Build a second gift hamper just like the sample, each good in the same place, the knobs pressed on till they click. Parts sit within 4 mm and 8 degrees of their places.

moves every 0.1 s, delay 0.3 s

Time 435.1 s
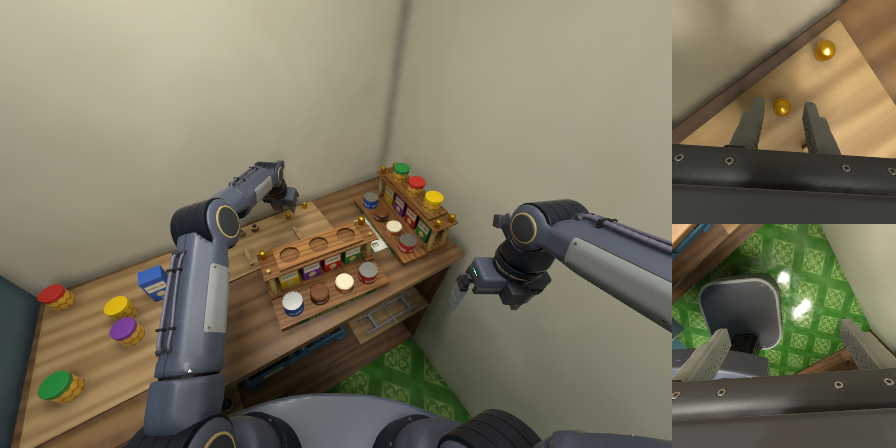C546 R574628319500600500600500500110e584540246 L456670432507593537598500482038e442591337 E501546

hold
hold
L501499499
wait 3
L499502499
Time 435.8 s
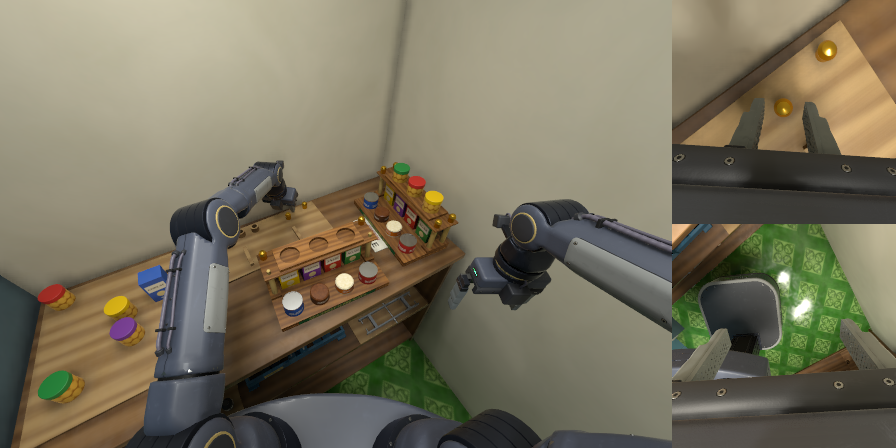C546 R574628319500600500600500500110e584540246 L456670432507593537598500482038e442591337 E501546

L499506499
L499513499
L500517499
L500517499
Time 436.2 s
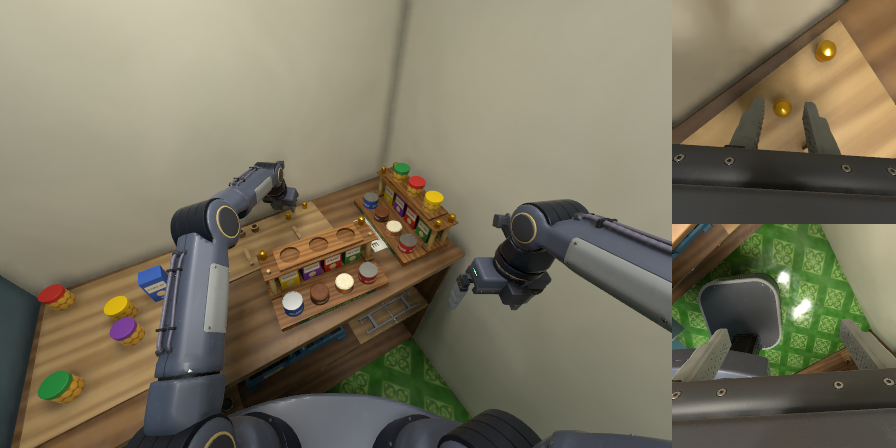C546 R574628319500600500600500500110e584540246 L456671433507593537598500482038e442591337 E501546

L500513499
L499507499
hold
hold
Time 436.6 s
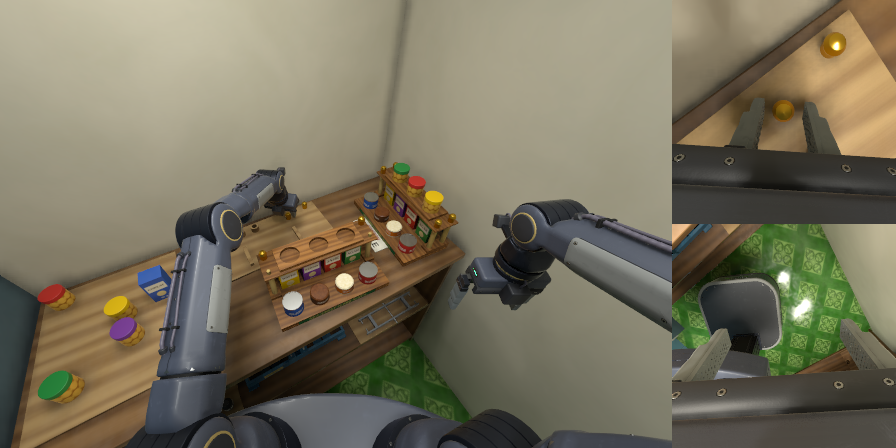C546 R574628319500600500600500500110e584540246 L456677433507593537598500482038e442595338 E501546

L500499499500500500462
hold
hold
hold
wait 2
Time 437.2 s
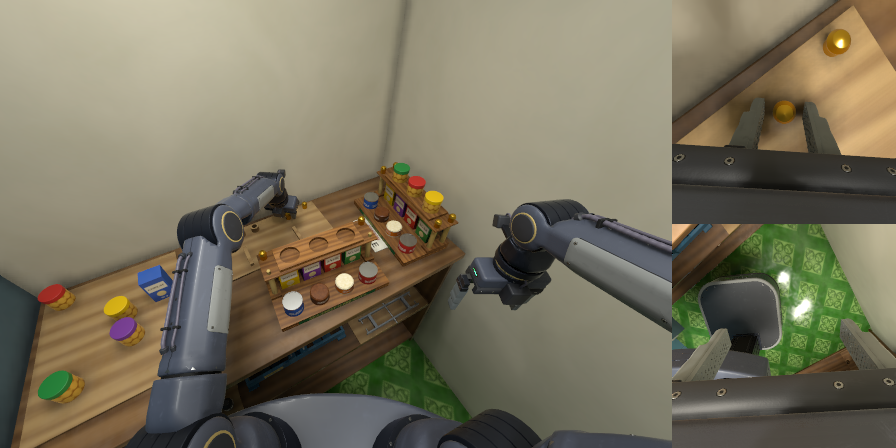C546 R574628319500600500600500500110e584540246 L456679433507593537598500482038e443596338 E501546

hold
hold
L500490499
L502480497500501500500
L510471492500503500500
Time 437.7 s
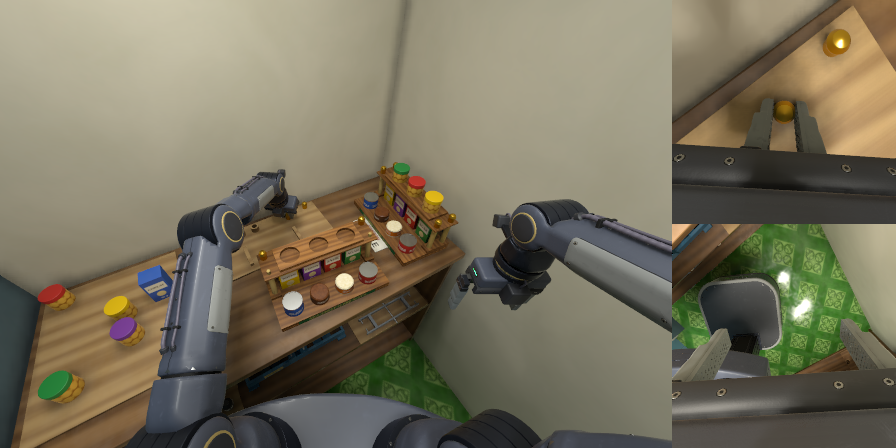C546 R574628319500600500600500500110e584540246 L456679433507593537598500482020e443596338 E501546

L521469484500504500500
L532471477500505500500
L538474473500505500500
L540476471500505500500
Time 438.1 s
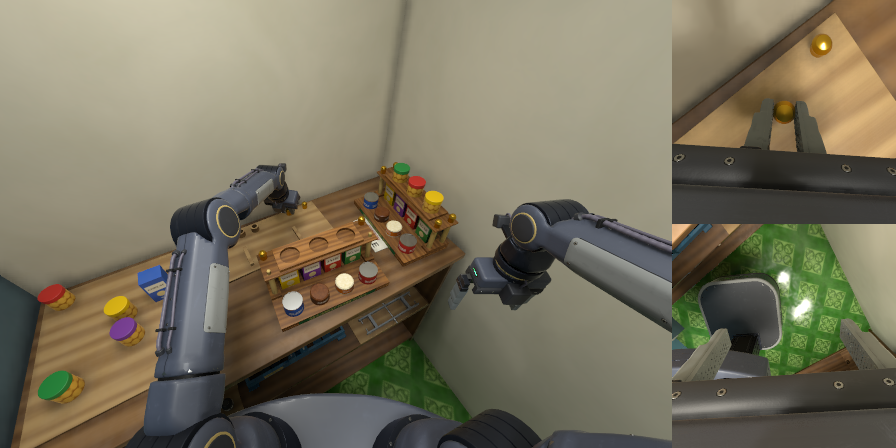C546 R574628319500600500600500500110e584540246 L459670431508593537598500479020e443591337 E501546

L541476471500505500500
L541477471499505500500e511476485
L542476471499505500500
L541476471500506500500
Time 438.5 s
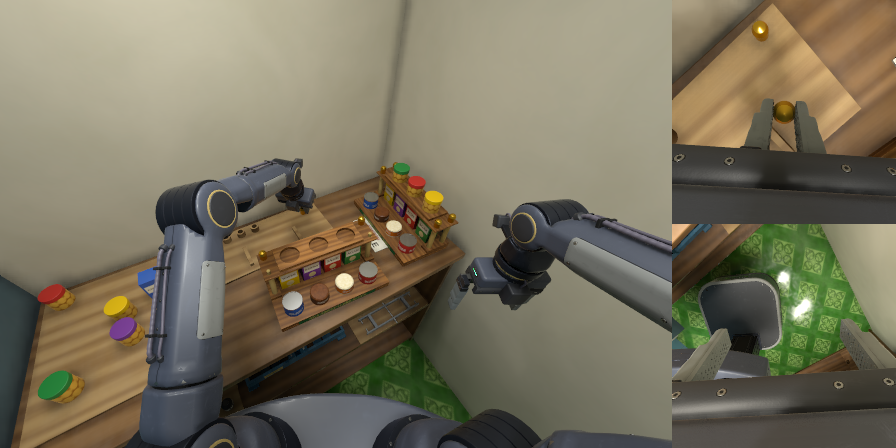C546 R574628319500600500600500500110e584540246 L474660420510593537596501472020e447576330 E501546

L541476471500506500500
L541476470500505499500
L540477471499505500500
L541476470500505500500
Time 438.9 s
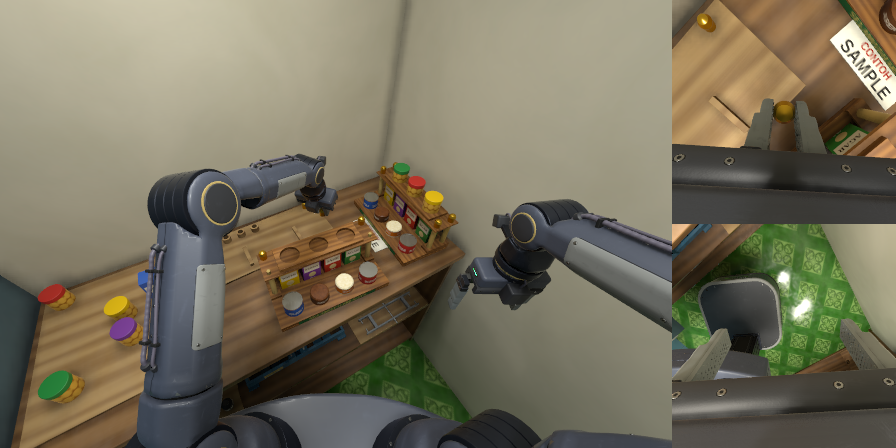C546 R574628319500600500600500500110e584540247 L492650408513593536594501465020e452565324 E501546

L540477471500505500500
L540477471500505500500
L539480472500505500500
L531499477500505500500
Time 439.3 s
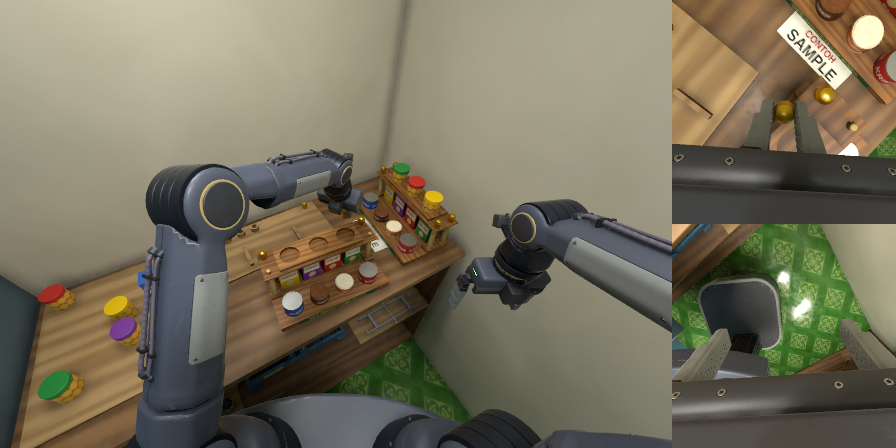C546 R574628319500600500600500500110e584540247 L510640396515593535591501458020e458558317 E501546

L521519484500505499500
L509527493499504499500
L503522497
L499512499
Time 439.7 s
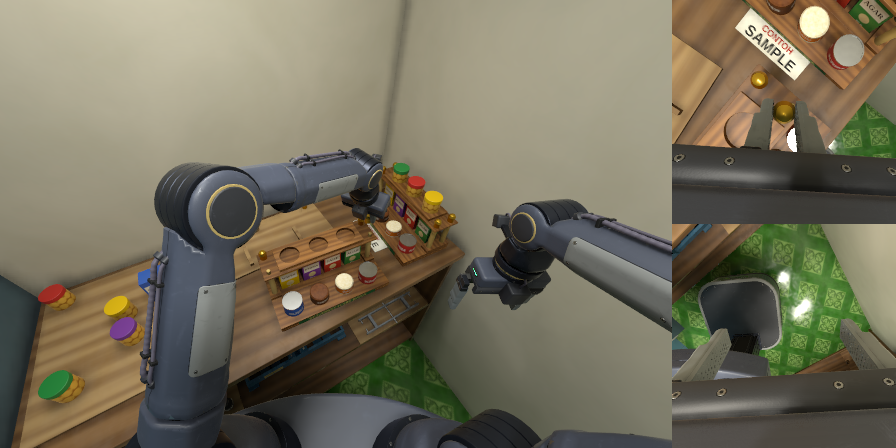C546 R574628319500600500600500500110e584540247 L524637387517593533588501452020e464554312 E501546

hold
L499499499501500500500
hold
hold
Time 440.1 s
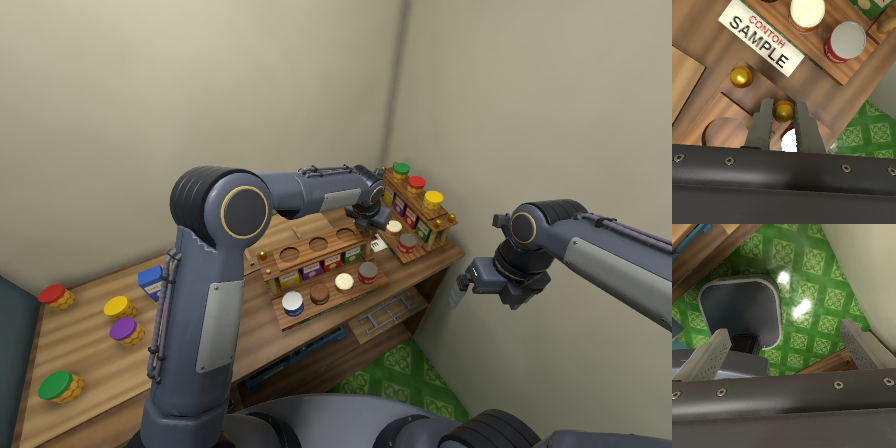C546 R574628319500600500600500500110e584540247 L526645385519593532586500449020e467557314 E501546

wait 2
L498499499
hold
L498499500
hold
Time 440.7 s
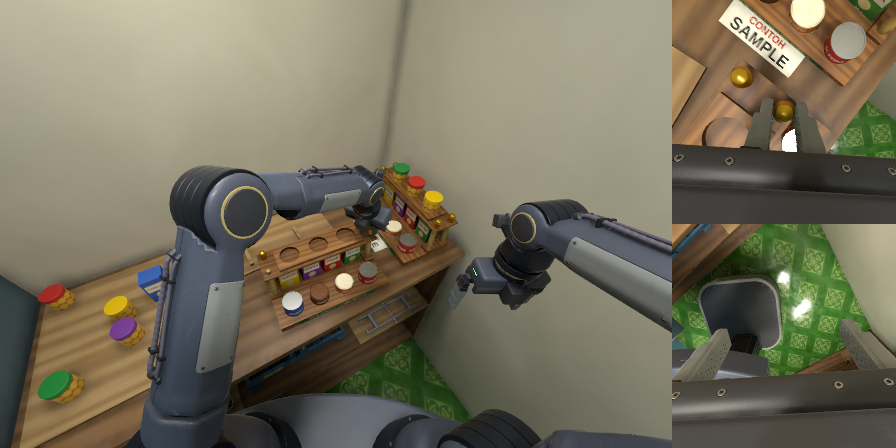C546 R574628319500600500600500500110e584540247 L526645385519593533586500449020e467557314 E501546

L499499499
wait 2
L499501499
L499503499
L499504499
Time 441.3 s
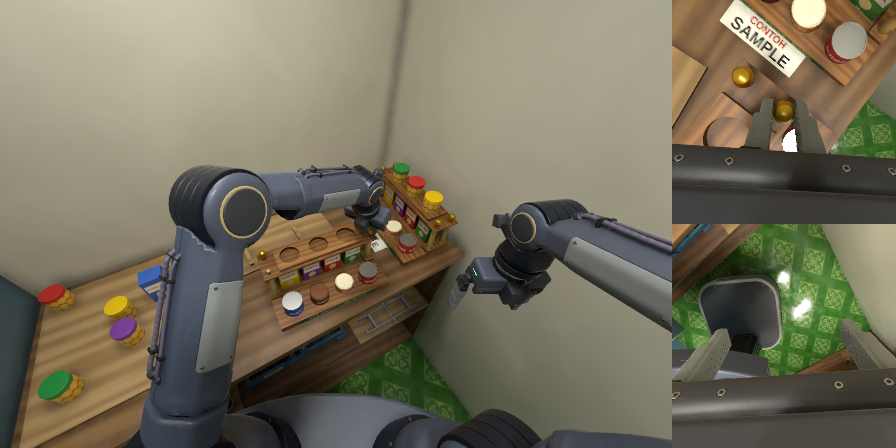C546 R574628319500600500600500500110e584540247 L525645385519593533586500449020e466557314 E501546

L499505499
L499505499
L499505499
L499505499
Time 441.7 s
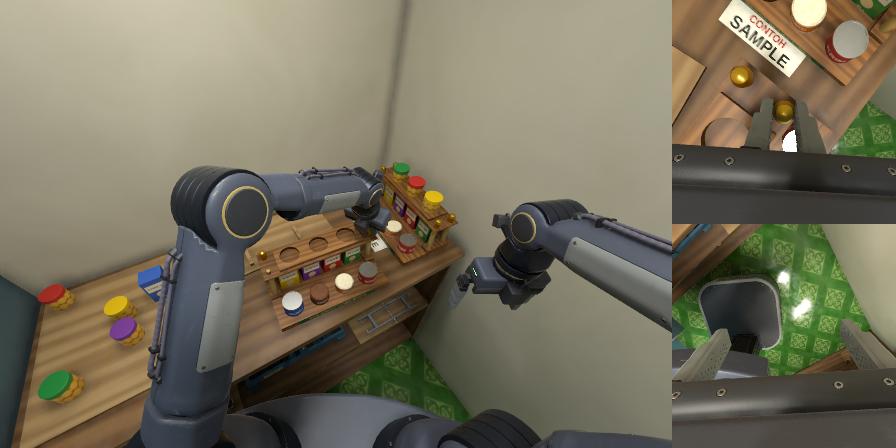C546 R574628319500600500600500500110e584540247 L526646385519593533586500449020e467557314 E501546

L499504498
hold
hold
L499501499
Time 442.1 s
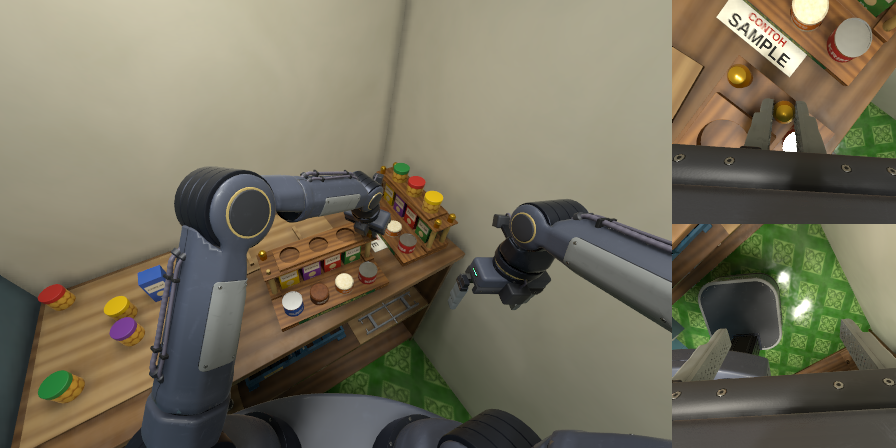C546 R574628319500600500600500500110e584540247 L526648386519593533586500449020e467558315 E501546

hold
L499502499
L499505499
L499507499
L498509498
L498510498
hold
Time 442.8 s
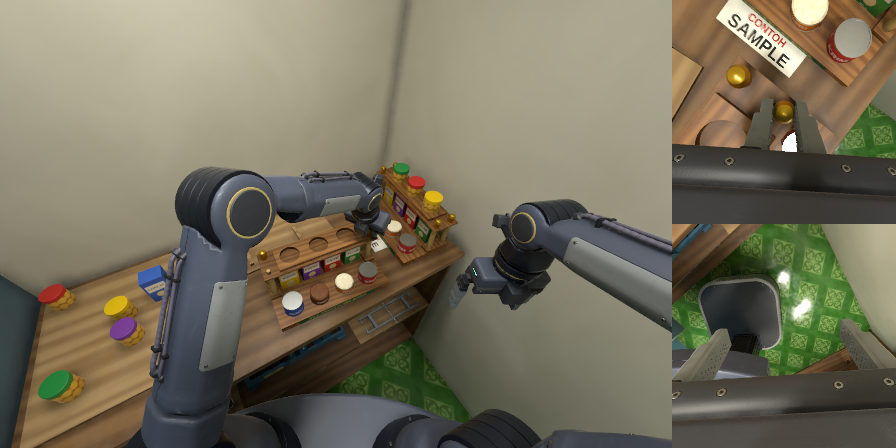C546 R574628319500600500600500500110e584540247 L526649386519592533586500449020e467558315 E501546

L498506498
L498501498
L498500499
L499499499
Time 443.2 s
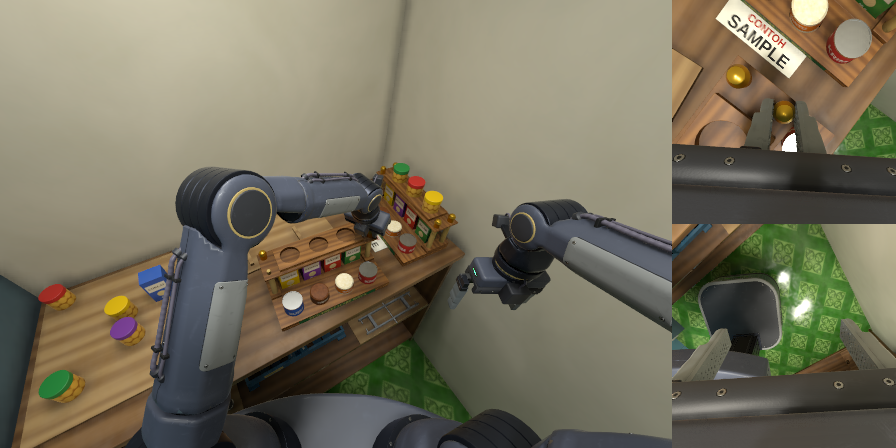C546 R574628319500600500600500500110e584540247 L526649386519592534586500449020e468558315 E501546

hold
hold
L499500499500500500511
hold
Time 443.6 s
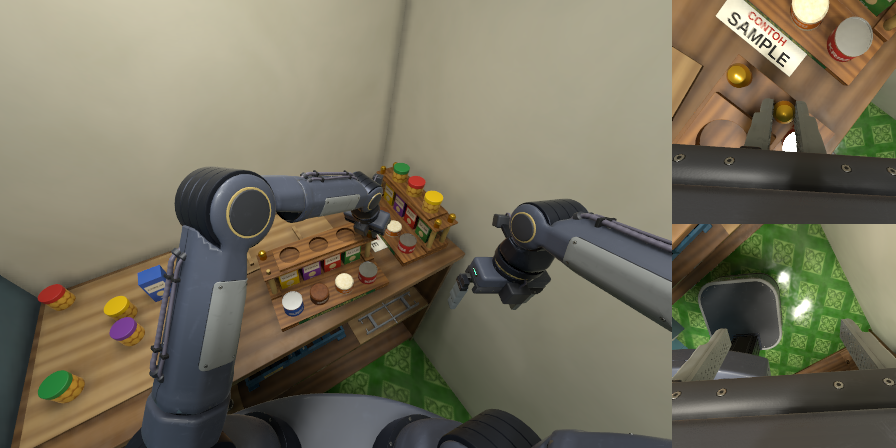C546 R574628319500600500600500500110e584540247 L526649385519593532586500449020e467558315 E501546

hold
hold
L499499499
L499495499
L499490499
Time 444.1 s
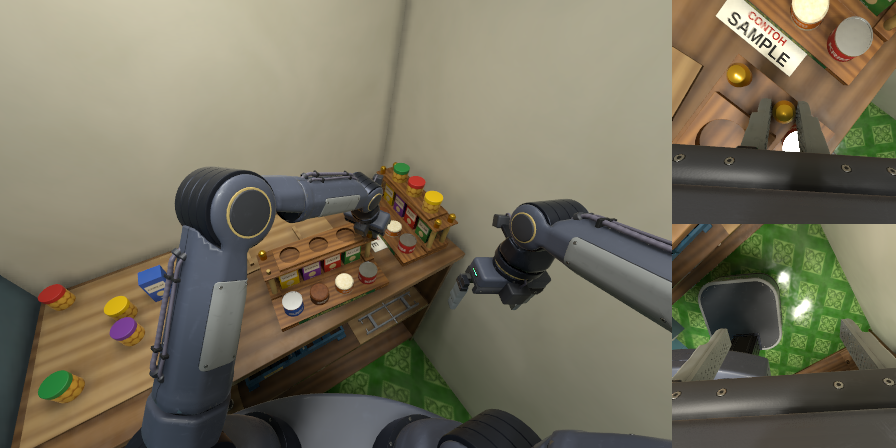C546 R574628319500600500600500500110e584540247 L525649385519593532586500449031e467558315 E501546

L500484499
L500479499
L499478499
L499482499
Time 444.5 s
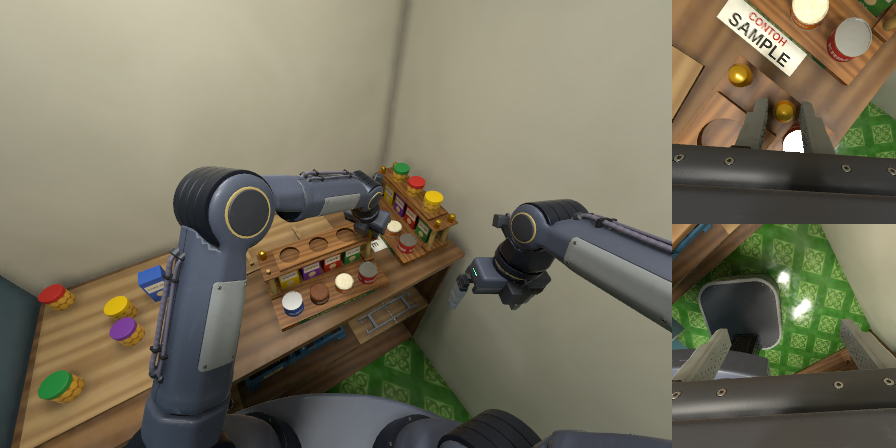C546 R574628319500600500600500500110e584540247 L525647385519593532586500449031e467557314 E501546

L499490499
hold
hold
hold
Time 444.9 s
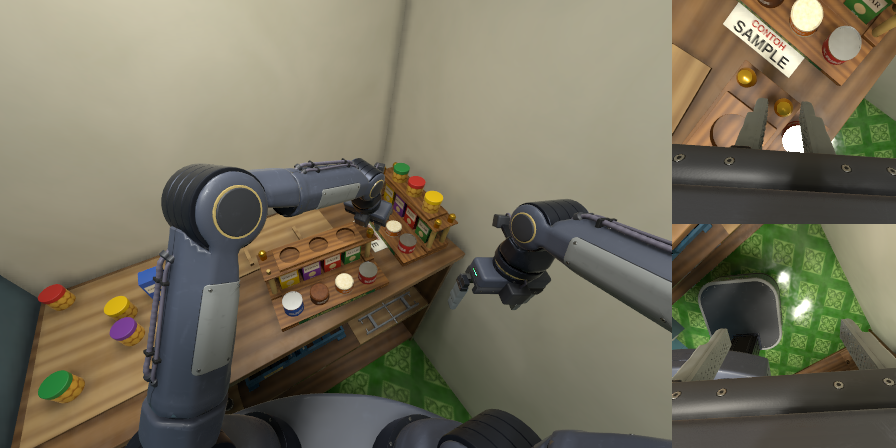C546 R574628319500600500600500500110e584540247 L525640385519593532586500449031e466555312 E501546

B500500495
B500500482
B500499464
B500498449
B500498438
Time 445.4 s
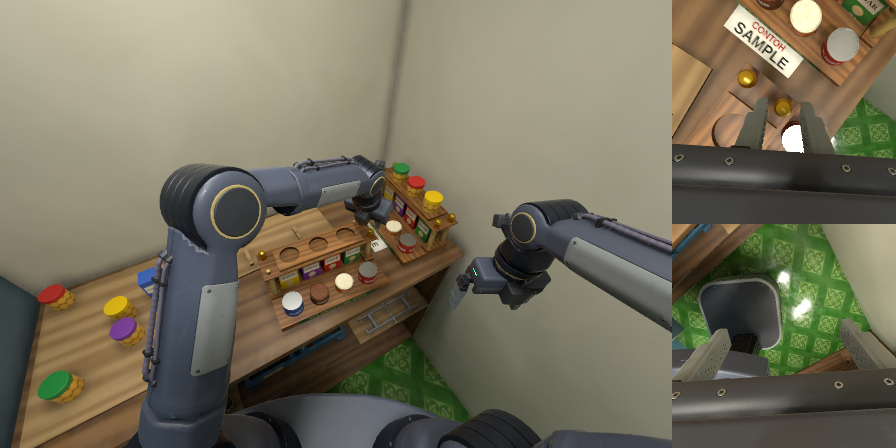C546 R574628319500600500600500500110e584540247 L525639385519593532586500449031e465555312 E501546

B500499433
B499499432
B499499439
B500499449
